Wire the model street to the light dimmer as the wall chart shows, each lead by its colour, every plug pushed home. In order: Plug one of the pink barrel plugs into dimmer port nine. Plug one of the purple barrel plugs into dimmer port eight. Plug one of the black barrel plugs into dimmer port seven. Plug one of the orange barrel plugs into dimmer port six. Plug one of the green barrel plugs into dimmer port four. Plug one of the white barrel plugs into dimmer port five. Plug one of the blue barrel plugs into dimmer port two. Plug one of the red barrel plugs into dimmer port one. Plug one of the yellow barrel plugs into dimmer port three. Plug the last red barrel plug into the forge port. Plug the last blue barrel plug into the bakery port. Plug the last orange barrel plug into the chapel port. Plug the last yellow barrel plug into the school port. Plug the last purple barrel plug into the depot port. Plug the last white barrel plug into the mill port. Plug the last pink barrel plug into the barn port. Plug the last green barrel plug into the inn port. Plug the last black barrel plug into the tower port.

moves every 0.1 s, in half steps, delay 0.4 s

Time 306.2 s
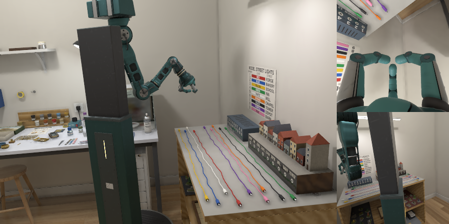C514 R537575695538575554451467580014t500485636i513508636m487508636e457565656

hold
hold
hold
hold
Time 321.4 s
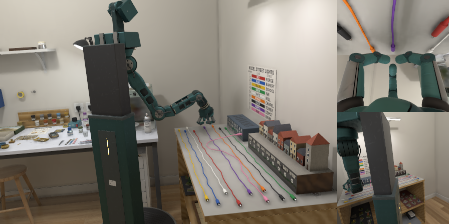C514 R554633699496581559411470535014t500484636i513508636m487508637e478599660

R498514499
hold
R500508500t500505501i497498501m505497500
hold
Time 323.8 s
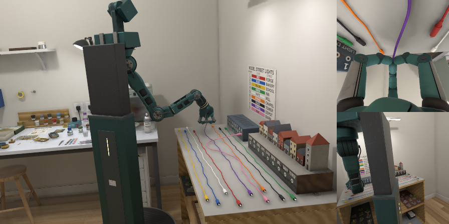C514 R557628690511581558421471554001t500490637i509505637m495503634e477600658

R527496431500554500500
R529498429501554498500m510494492
R529502429501554498500
R529502429501554498500
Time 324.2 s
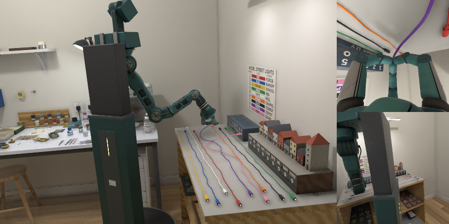C514 R564627674534579551448470580001t500490637i509505637m495503634e475601655

R527504431500554500500
R527506431500552500500
R529508432500552497500
R535512441500546497500t500510493i488493490m508495494
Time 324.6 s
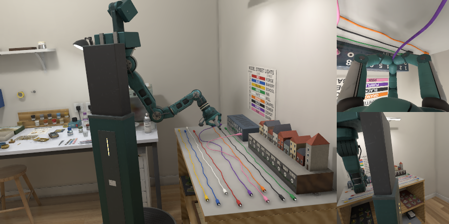C514 R570626660550578537479469593001t500490637i509505637m495503634e477600654

R543520460500534500500t500508494i490494492m506496496
R544522478500520500500t500509494i489494491m507496495
R536520492t500510493i488493490m508495494
R523514500t500511492i487492489m509495493
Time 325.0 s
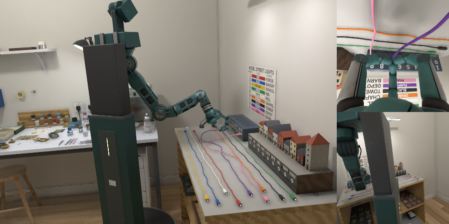C514 R578628643562578512521469593001t500490637i509505637m495503634e482598653

R509506502500500500500t500510493i488493490m508495494
Rt500509494i489494491m507496495
Ri489494492
hold
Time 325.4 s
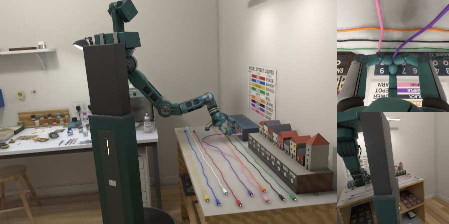C514 R586632638563578505532468589001t500490637i509505637m495503634e490592652

hold
R507500500
R513500502
R516498502
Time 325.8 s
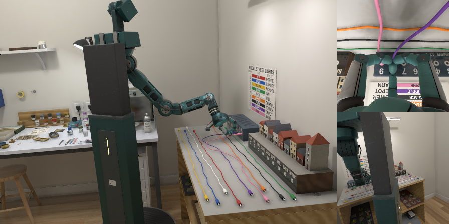C514 R587633638563578505532468589001t500490637i509505637m495503634e491592652

R516500502
R516500502
R519496502i489493491
R526494502t500510493i487493490m508495494
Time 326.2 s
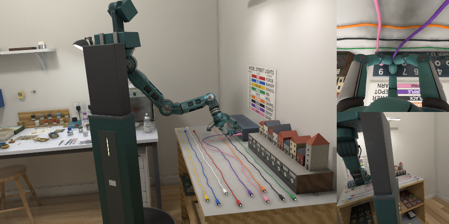C514 R589633638563578505532468589001t500490638i509505638m495503634e492591652

R532494501t500511491i486492488m509495492
R529494502t500512491m510494492
R519498502
R510498503
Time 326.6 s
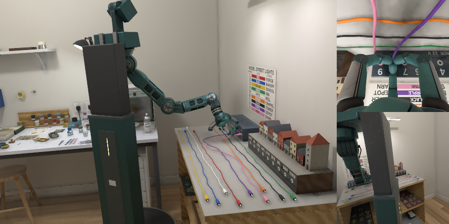C514 R591633639562578505533469589001t500490638i509505638m495503634e495588652

R502500501
R497502500
R494502501
hold
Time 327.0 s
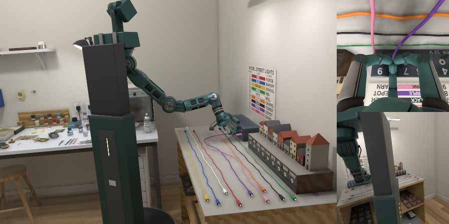C514 R592633639562578504533469589001t500490637i509505637m495503634e497586652

Rt500509494i489494491m507496495
Rt500510493i488493490m508496494
Rt500511492i487492489m509495493
hold
